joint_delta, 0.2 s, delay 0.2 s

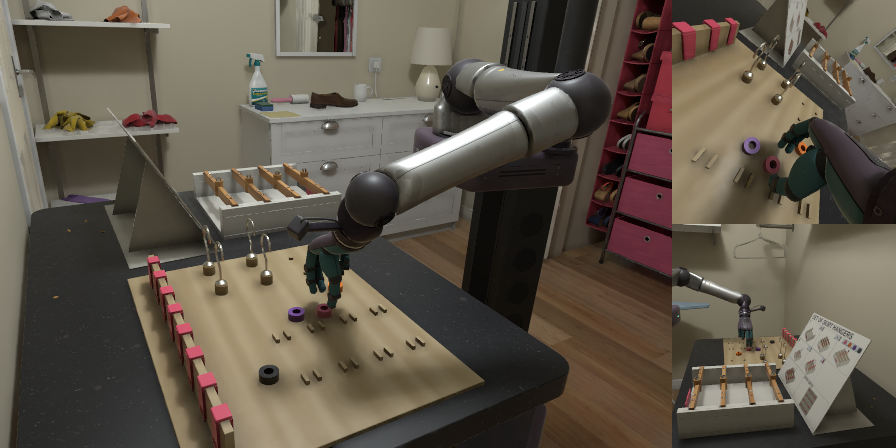R joints -86 88 -69 83 46 70 97, 448 264 791, 0 0 -100, 19 -98 0, 41, tips 15 19 124, 23 75 126, 6 75 126, -10 40 66, -21 39 59. Torso joints 692. Base. Camera 649 987 1223, -27 -89 -37, -96 28 3

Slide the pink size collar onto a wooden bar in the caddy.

R505526519485510481520500t500500500i501501500m500500500r500499499l499500500 B500500500
